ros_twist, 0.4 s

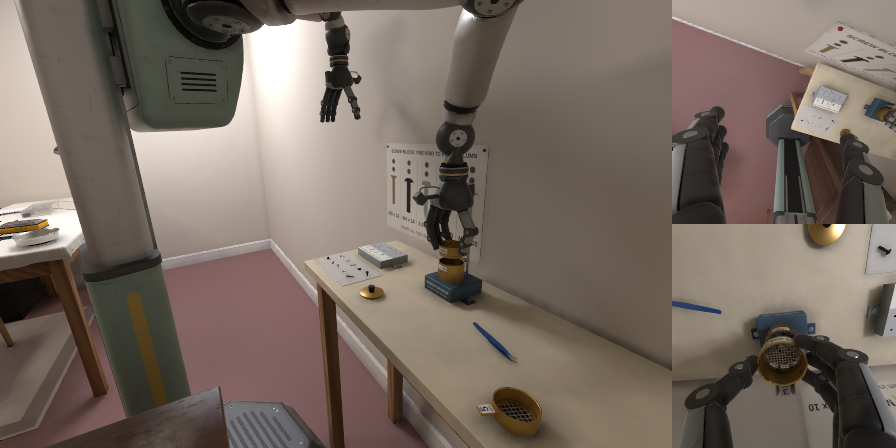R 479 -358 122, 0 -1 -100, 27 96 -1, 51, tips 0 -37 145, 23 20 146, 0 32 146, -23 25 147. L 568 108 427, 0 0 -100, 0 -100 0, 126, tips 0 76 145, 23 -74 147, 0 -74 147, -23 -74 147. Base. Camera -140 -724 385, 59 75 -29, 77 -63 -6

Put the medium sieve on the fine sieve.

right_twist: {linear: {x: 0.001, y: -0.001, z: -0.042}, angular: {x: 0.00, y: 0.00, z: 0.00}}
right_gripper: {position: 0.037}
right_thumb: {thumb_x: 0.000, thumb_y: 0.000, thumb_z: 0.000}
right_index: {index_x: 0.000, index_y: 0.000, index_z: 0.000}
right_middle: {middle_x: 0.000, middle_y: 0.000, middle_z: 0.000}
right_ring: {ring_x: 0.000, ring_y: 0.000, ring_z: 0.000}
left_twist: {linear: {x: 0.000, y: 0.000, z: 0.000}, angular: {x: 0.00, y: 0.00, z: 0.00}}
left_gripper: {position: 0.126}
left_thumb: {thumb_x: 0.000, thumb_y: 0.000, thumb_z: 0.000}
left_index: {index_x: 0.000, index_y: 0.000, index_z: 0.000}
left_middle: {middle_x: 0.000, middle_y: 0.000, middle_z: 0.000}
left_ring: {ring_x: 0.000, ring_y: 0.000, ring_z: 0.000}
cmd_vel: {linear: {x: 0.000, y: 0.000}, angular: {z: 0.000}}
